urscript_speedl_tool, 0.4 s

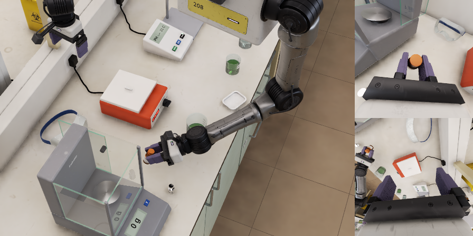R -341 1200 1215, 0 100 0, -83 0 56, 94. L -97 1539 1026, -94 29 -17, -16 4 99, 27. Base. Camera 2527, 0 79 61, 100 0 0

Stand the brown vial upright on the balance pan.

speedl(in_tool([0.000, 0.000, 0.000, 0.00, 0.00, 0.00]), a=5) # right
rq_move(0) # right
speedl(in_tool([0.031, -0.013, 0.021, 0.08, 0.23, -0.13]), a=5) # left
rq_move(196) # left
set_base([0.000, 0.000, 0.000])
